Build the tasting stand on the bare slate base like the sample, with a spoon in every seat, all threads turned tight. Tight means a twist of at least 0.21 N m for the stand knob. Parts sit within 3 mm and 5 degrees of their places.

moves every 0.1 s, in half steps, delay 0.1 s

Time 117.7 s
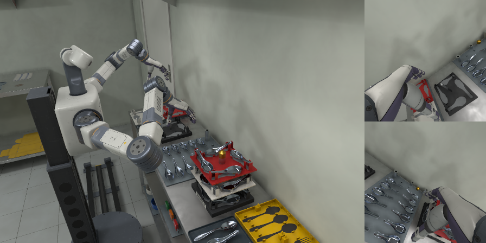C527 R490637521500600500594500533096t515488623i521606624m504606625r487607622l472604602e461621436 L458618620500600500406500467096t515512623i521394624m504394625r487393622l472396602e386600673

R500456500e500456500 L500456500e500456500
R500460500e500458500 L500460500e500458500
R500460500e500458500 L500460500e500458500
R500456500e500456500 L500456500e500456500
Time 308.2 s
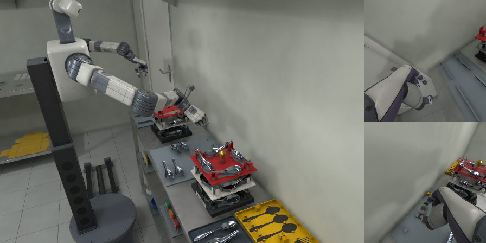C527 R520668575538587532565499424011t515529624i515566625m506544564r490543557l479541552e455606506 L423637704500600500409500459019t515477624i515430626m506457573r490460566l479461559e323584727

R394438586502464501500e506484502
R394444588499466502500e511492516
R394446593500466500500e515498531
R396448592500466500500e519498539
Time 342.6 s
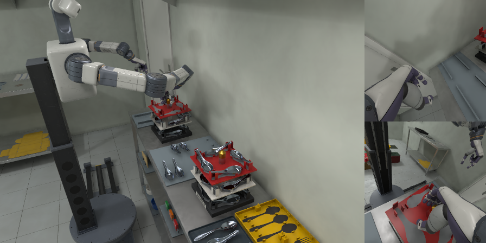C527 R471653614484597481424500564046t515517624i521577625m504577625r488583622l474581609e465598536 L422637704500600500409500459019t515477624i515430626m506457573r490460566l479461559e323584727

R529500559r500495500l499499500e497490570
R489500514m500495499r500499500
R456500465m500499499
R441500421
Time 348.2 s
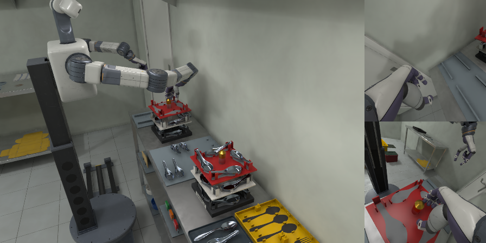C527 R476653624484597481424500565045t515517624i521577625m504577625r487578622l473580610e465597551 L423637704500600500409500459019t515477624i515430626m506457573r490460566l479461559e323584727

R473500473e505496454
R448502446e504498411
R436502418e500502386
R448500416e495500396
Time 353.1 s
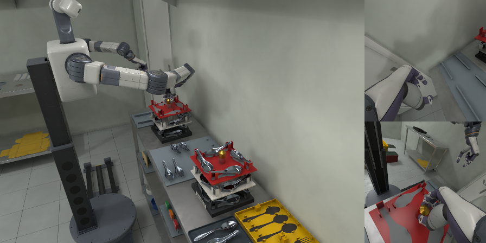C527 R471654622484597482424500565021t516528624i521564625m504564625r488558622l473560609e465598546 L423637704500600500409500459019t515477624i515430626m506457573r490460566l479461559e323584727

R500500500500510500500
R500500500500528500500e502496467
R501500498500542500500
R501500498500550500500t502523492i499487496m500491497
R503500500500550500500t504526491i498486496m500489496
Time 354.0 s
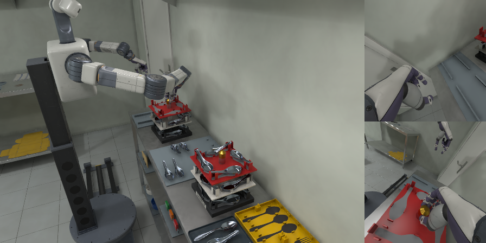C527 R471654622477597491463500593021t512529623i521563625m504565626r488558622l473560609e464598530 L423637704500600500409500459019t515477624i515430626m506457573r490460566l479461559e323584727

R503500500500532500500
R504500501500522500500
R504500501500518500500
R503500500500518500500t510530488m500486494
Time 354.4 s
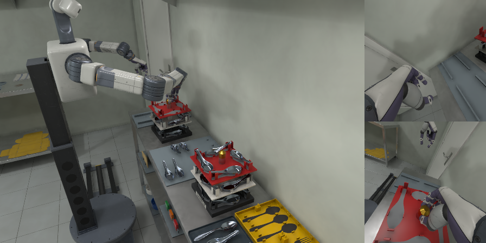C527 R471654622476597497486500599021t512529623i521563625m504565626r488558622l473560609e464597523 L423637704500600500409500459019t515477624i515430626m506457573r490460566l479461559e323584727

R503500500500518500500
R503500500500518500500e500488487
R503500500500518500500
R503500500498518499500
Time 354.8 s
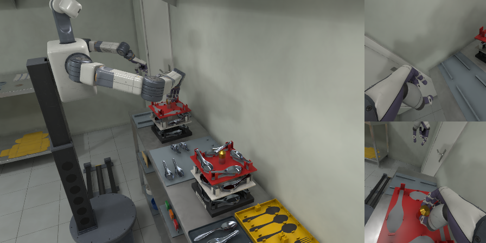C527 R471654622475597500498500600020t512529623i521564625m503565626r488558622l473560609e463595520 L423637704500600500409500459019t515477624i515430626m506457573r490460566l479461559e323584727

R503500500500518500500
R503500500500518500500t511530488
R503500500500518500500
R503500500498518499500
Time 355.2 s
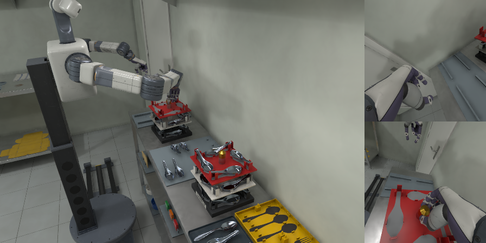C527 R471654622475597502508500600020t511529623i522564625m503565626r488558622l473560609e463594518 L423637704500600500409500459019t515477624i515430626m506457573r490460566l479461559e323584727

R503500500500518500500t512530488i498482493
R503500500500518500500
R503500500500518500500
R503500500500518500500
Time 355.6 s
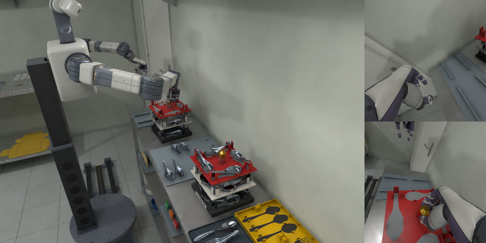C527 R471654622476597505519500598020t512529623i522564625m503564626r488558622l473560609e463593516 L423637704500600500409500459019t515477624i515430626m506457573r490460566l479461559e323584727

R503500500500518500500t514530488
R503500500500518500500
R503500500498518499500e501488496
R503500500500518500500
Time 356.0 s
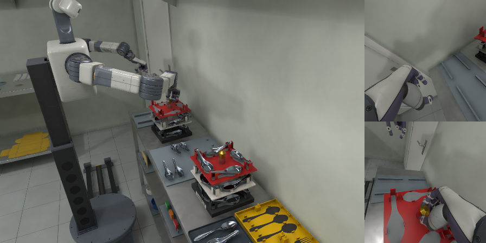C527 R471654622477597508530499596020t512529623i522564625m503564626r488558622l473560609e462592515 L423637704500600500409500459019t515477624i515430626m506457573r490460566l479461559e323584727

R503500500500520500500
R500500500500498500500
hold
hold
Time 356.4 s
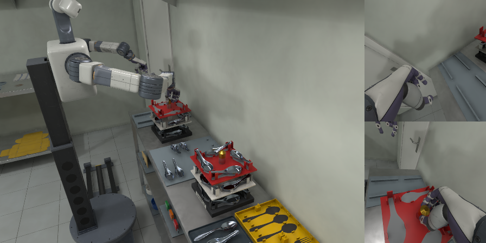C527 R471654622477597509534499594020t513529623i522564625m503564626r488558622l473560609e462591515 L423637704500600500409500459019t515477624i515430626m506457573r490460566l479461559e323584727

hold
R500500500t513530488m502488495
R500500500500504500500
R501500498499514502500
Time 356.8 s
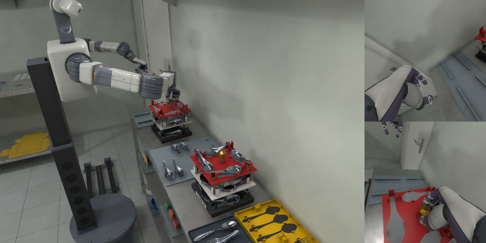C527 R471654622477597509533499594020t513529624i522564625m503564625r488558622l473560609e462591515 L423637704500600500409500459019t515477624i515430626m506457573r490460566l479461559e323584727

R501500498497528500500
R501500498497538500500
R501500498500540500500t514530488
R502500497500530500500
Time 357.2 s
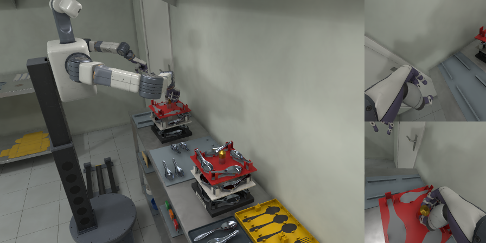C527 R471654622478597511546501589020t513529624i522563625m504564625r488558622l473560609e462591514 L423637704500600500409500459019t515477624i515430626m506457573r490460566l479461559e323584727

hold
hold
R504500498500504500500
Rt515530487i497481492
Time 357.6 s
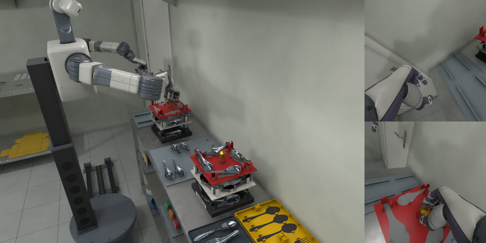C527 R471654622480597513556500583020t513529624i522563625m504565626r488558622l473560609e462592513 L423637704500600500409500459019t515477624i515430626m506457573r490460566l479461559e323584727

hold
Rt510519494i498488496m500492497
Rt501503500i501497500m500499500
Rt497499500i501501500m500504501r500502500l500502500
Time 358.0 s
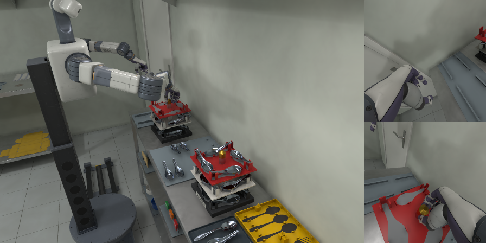C527 R472654621480597514557500582020t516528624i521565626m504562625r488558622l473560609e462592513 L423637704500600500409500459019t515477624i515430626m506457573r490460566l479461559e323584727

Rt498497500i501502500m500506501r500504500l500504500
Rt499493499i501507499m500509500r500512500l499511500
Rt501490499i500509499m500509499r500509500l499513500
Rt501493500r500510500l500511500
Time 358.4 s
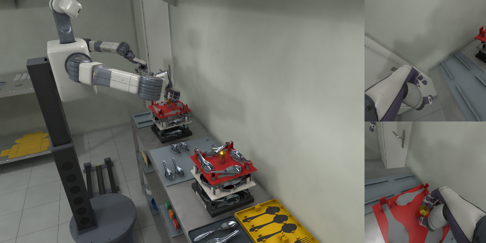C527 R472654621480597514557500582028t513525624i522568626m504568626r488563622l472565609e462592513 L423637704500600500409500459019t515477624i515430626m506457573r490460566l479461559e323584727

Rt501497501i499503500m500503500r500507500l501507500
Rt501501501
Rl500501500
hold
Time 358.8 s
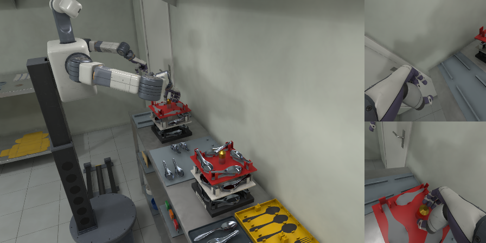C527 R472654621480597514557500582041t515519624i521575625m504575625r488575622l473577609e462592513 L423637704500600500409500459019t515477624i515430626m506457573r490460566l479461559e323584727

hold
R500498500
hold
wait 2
R500488500
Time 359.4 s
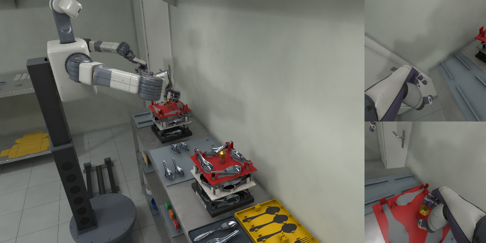C527 R472653621480597514557500582040t515519624i521575625m504575625r488575622l473577609e462592513 L423637704500600500409500459019t515477624i515430626m506457573r490460566l479461559e323584727

R500474500
R500456500
R500450500
R500454500
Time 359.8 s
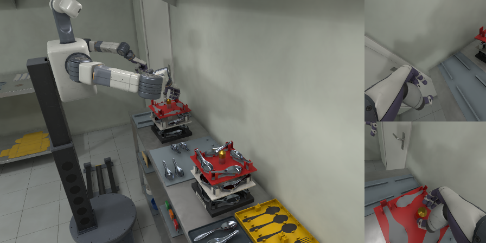C527 R472648621480597514557500582040t515519624i521575625m504575625r488575622l473577609e462590512 L423637704500600500409500459019t515477624i515430626m506457573r490460566l479461559e323584727

R500468500
R500482500e502486501
Re502490501
hold
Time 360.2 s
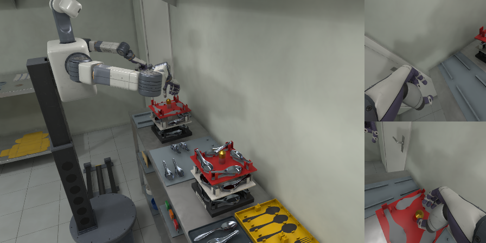C527 R472642621480597514557500582040t515519624i521575625m504575625r488575622l473577609e462586512 L423637704500600500409500459019t515477624i515430626m506457573r490460566l479461559e323584727

hold
hold
Rt500499500i499501500m500499500
Rt500492501i498509502m500490495r500494498l500499500
Rt500481501i497518501m501477480r501480487l503485496
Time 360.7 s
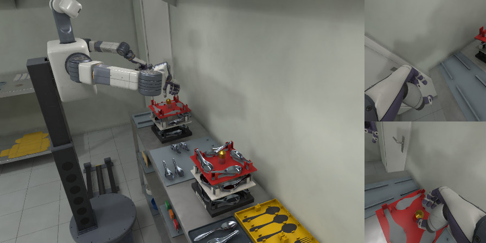C527 R472642621480597514557500582042t515518625i520577626m504572624r488574621l473577609e462586512 L423637704500600500409500459019t515477624i515430626m506457573r490460566l479461559e323584727

Rt500474500i495526499m502471461r502465463l506467481
Rt501477498m502480456r502472455l506464460
Rt500486497i497513497m501492471r501489462l503479458
Rt500494498m500499490r500499480l500495473
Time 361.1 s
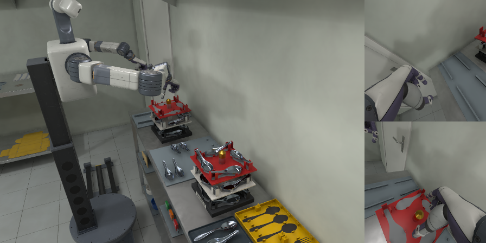C527 R472642621480597514557500582068t515490624i516603625m506543578r490539575l479538572e462586512 L423637704500600500409500459019t515477624i515430626m506457573r490460566l479461559e323584727

Rm500500497r500501492l500502489
Rl500501496
Rr501500498
Rm500500499
R501494496500498500500t500517502i500489502r500500499l501500499
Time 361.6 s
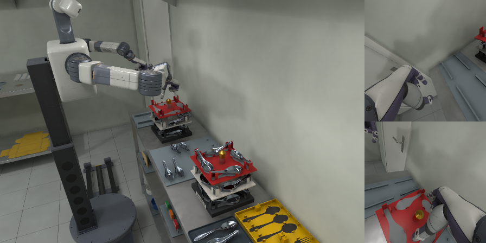C527 R472642621480597514557500582071t515488623i515606624m506543575r490540566l478539561e462586512 L423637704500600500409500459019t515477624i515430626m506457573r490460566l479461559e323584727

R501484488500496500500
R500480470500488500500t500515501i500487501
R499488447500474500500t500510500i500489500
R497504420499458502500t500511500i500489500
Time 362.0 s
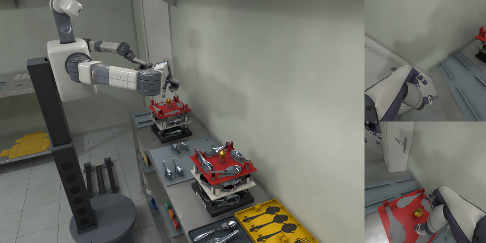C527 R472640618480597513553500585048t515505625i515592626m506543575r490540566l479539560e461585509 L423637704500600500409500459019t515477624i515430626m506457573r490460566l479461559e323584727

R495518396499444502500t500513500i500489500
R493532385499434502500t500511500i500489500
R492542380500426500500t500509500i500489500
R492550377500420500500t500509500i500488500
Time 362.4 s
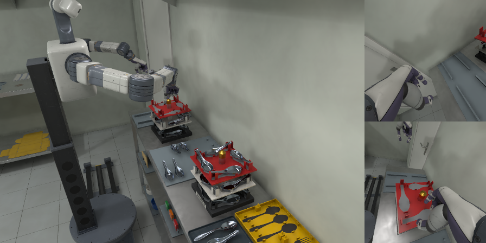C527 R470644598476597503518501598027t515519625i515578626m506543575r490540566l479539560e455585497 L423637704500600500409500459019t515477624i515430626m506457573r490460566l479461559e323584727

R493560372500412500500t500504499i500493499m500500499l500500499
R492570370497406500500t500501500i500497500m500501500e490516490
R493578368497402500500t501506498i501492498e497516500
R493582368497400500500t502518495i502481495m500500497r500500497l500500498e503520510
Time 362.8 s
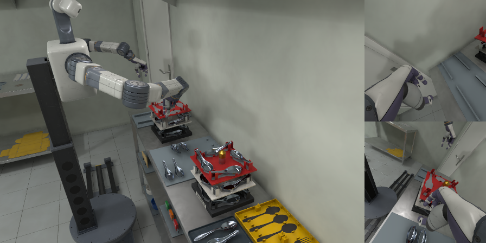C527 R469657569480597488454502589016t515525624i516569625m506544574r490540566l479539559e450590490 L423637704500600500409500459019t515477624i515430626m506457573r490460566l479461559e323584727

R493584368497398500500t500502500i500498500m500499500r501500500l500499500e503520510
R492586367497398498500t500508498i500493498m500500498r500500499l500500499e503520510
R492584367497398498500t499491503i498510503m500500502r500500502l500500501e499518504
R493580372497402498500e496514499
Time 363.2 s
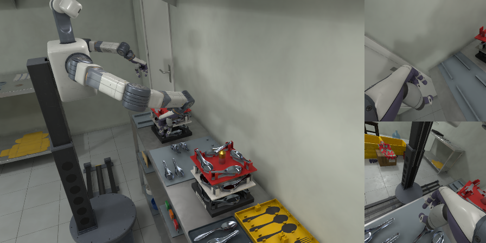C527 R468671547491597479413502549002t516534622i516559623m506543573r490540565l478539558e450593491 L423637704500600500409500459019t515477624i515430626m506457573r490460566l479461559e323584727

R494576381497410498500i499508502r500500501
R495570396498422499500
R496564422498440499500t500499500
R497558448498460499500
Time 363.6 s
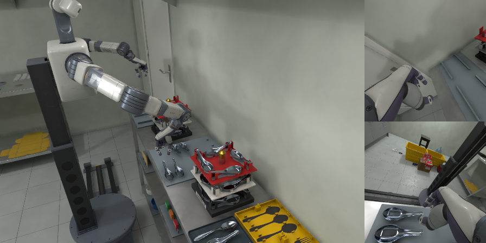C527 R467686525504597477400503495014t515527625i515567625m506543574r490540566l478539559e448595489 L423637704500600500409500459019t515477624i515430626m506457573r490460566l479461559e323584727

R499548474498478499500
R500536490
hold
hold
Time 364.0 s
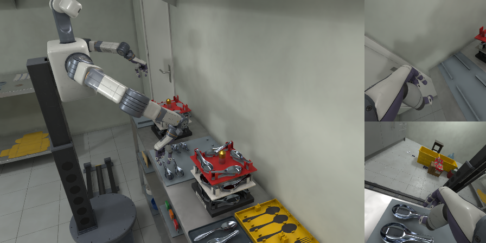C527 R467694520508597477402503482014t515527625i515567625m506543574r490540566l478539559e447599490 L423637704500600500409500459019t515477624i515430626m506457573r490460566l479461559e323584727

hold
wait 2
R506516502500498500500
R508532503
R506540502500498497500
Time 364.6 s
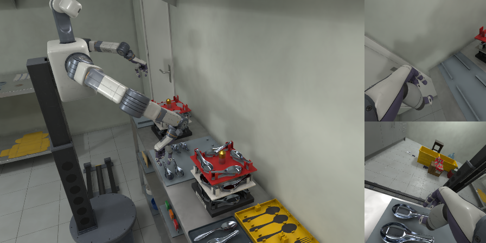C527 R467695520508597477402504481014t515526625i515567625m506543574r490540566l478539559e448599491 L423637704500600500409500459019t515477624i515430626m506457573r490460566l479461559e323584727

R502536501
R500526500
R500516500
hold
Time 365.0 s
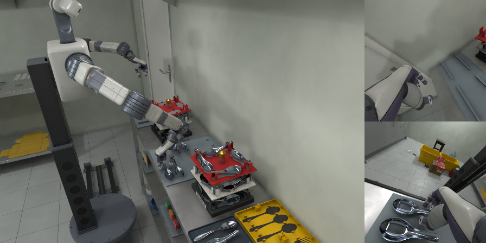C527 R468702520509597477402505481014t515526625i515567625m506543574r490540566l478539559e449603494 L423637704500600500409500459019t515477624i515430626m506457573r490460566l479461559e323584727

hold
hold
Rt501507500i504494500m499496495r500496501l501499496
Ri504493500m499499493
Rm499499493r500497501l501499496
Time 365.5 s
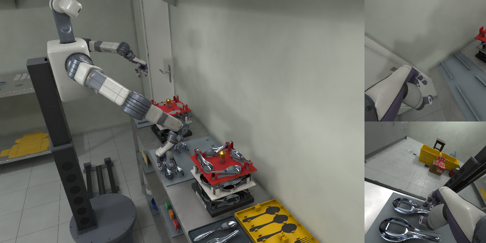C527 R468703520509597477402505480008t515529625i517564626m506541572r490538567l479539557e449603494 L423637704500600500409500459019t515477624i515430626m506457573r490460566l479461559e323584727

Rt500503500i503497500m500499494r500497503
hold
Rr500498503
Rr500498503
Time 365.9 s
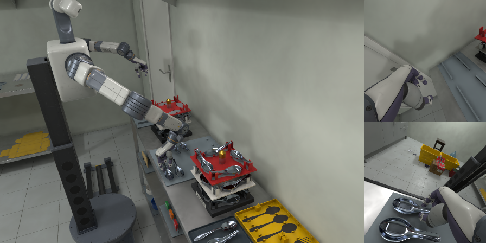C527 R468703520509597477402505480001t516534625i521560626m505540565r490534570l479538555e449603494 L423637704500600500409500459019t515477624i515430626m506457573r490460566l479461559e323584727

Rr500498504
hold
Rr500498504
Rr501499504
hold
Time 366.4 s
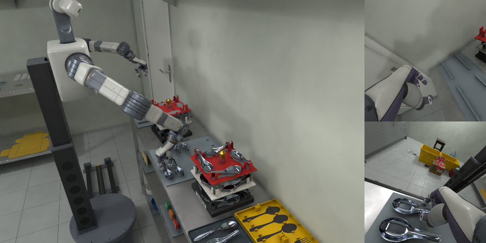C527 R468703520509597477402505481001t516534625i521560626m506540564r490531576l479538555e449603494 L423637704500600500409500459019t515477624i515430626m506457573r490460566l479461559e323584727

hold
R499482502
R499462504
R497442520e502468487
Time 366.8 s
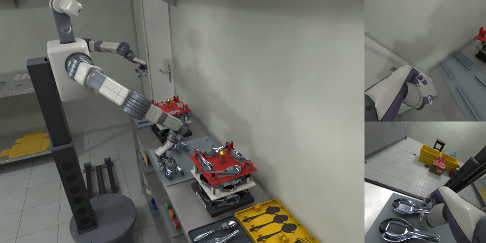C527 R468700520509597477402505480001t516534625i521560626m506540564r491531578l479538555e448602492 L423637704500600500409500459019t515477624i515430626m506457573r490460566l479461559e323584727

R493432540
R490426570
R485426594
R481424616
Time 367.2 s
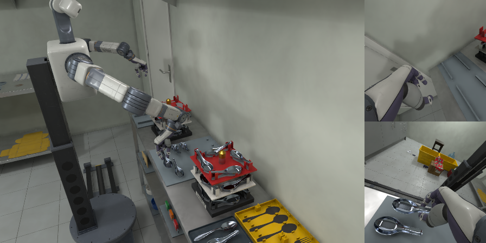C527 R466686532510597477402505480001t516534625i521560626m506540564r491531578l479538555e451597494 L423637704500600500409500459019t515477624i515430626m506457573r490460566l479461559e323584727

R481422620
R481418626e539490564
R481418623e541486573
R480416624e541486583
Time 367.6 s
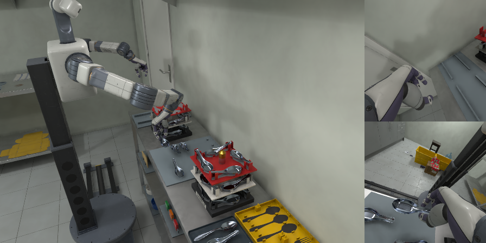C527 R463672553510597477402505480001t516534625i521560626m506540564r491531578l479538555e455596501 L423637704500600500409500459019t515477624i515430626m506457573r490460566l479461559e323584727

R478418623500498503500e537486587
R480422624
R480424627
R479430629500498500500e526474612
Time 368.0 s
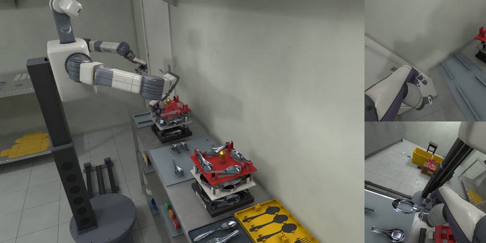C527 R459655580509597477402504479001t516534625i521560626m506540564r491531578l479538555e464593523 L423637704500600500409500459019t515477624i515430626m506457573r490460566l479461559e323584727

R479438629e522458618
R480458624500496500500e512466621
R479480619500496500500
R478504621500496500500
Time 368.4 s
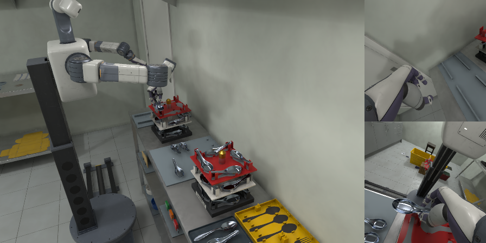C527 R455646604509597477403504477001t516534625i521560626m506540564r491531578l479538555e467588546 L423637704500600500409500459019t515477624i515430626m506457573r490460566l479461559e323584727

R479522619501496498500
R483542597
R488552566e477520568
R495552534
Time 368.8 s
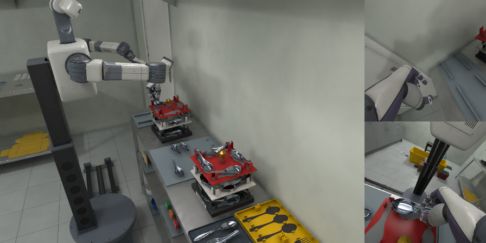C527 R451652624510597477403504476001t516534625i521560626m506540564r491531578l479538555e462592566 L423637704500600500409500459019t515477624i515430626m506457573r490460566l479461559e323584727

R499540512
R501524498
R501510498
hold
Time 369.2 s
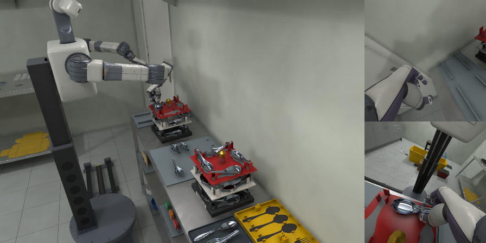C527 R451658625510597477403504476001t516534625i521560626m506540564r491531578l479538555e461594568 L423637704500600500409500459019t515477624i515430626m506457573r490460566l479461559e323584727

hold
hold
hold
hold
R494500498
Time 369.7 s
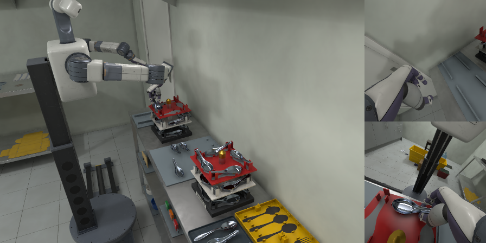C527 R451658625510597478403505476001t516534625i521560626m506540564r491531578l479538555e461594568 L423637704500600500409500459019t515477624i515430626m506457573r490460566l479461559e323584727

R488500499500498500500
R490506500
R494510501
R498514499
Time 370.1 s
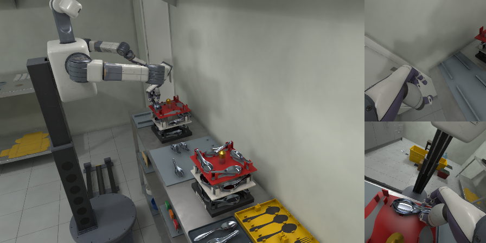C527 R450658625511597478403505475001t516534625i521560626m506540564r491531578l479538555e461595568 L423637704500600500409500459019t515477624i515430626m506457573r490460566l479461559e323584727

R500514500
R500510500
R500506500
hold
